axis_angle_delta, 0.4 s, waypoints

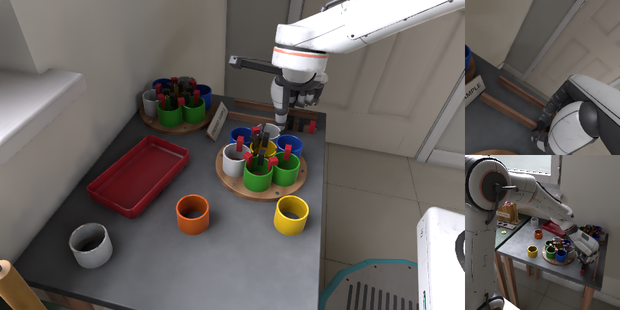R 541 -184 25, 0 -6 -100, 9 -99 6, 6, tips 22 47 176, 22 84 178, 9 64 89, -14 61 80, -31 60 72. Base. Camera 432 476 493, 25 -70 -67, -93 -37 5

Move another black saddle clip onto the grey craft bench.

position: 0.1 0.0 3.1; gripper: 2.0; thumb: 0.0 -1.0 0.0; index: -0.1 1.2 0.0; middle: 0.0 -0.1 1.0; ring: 0.0 -0.4 0.9; little: 0.1 -0.3 0.8
base: 0.0 0.0 0.0
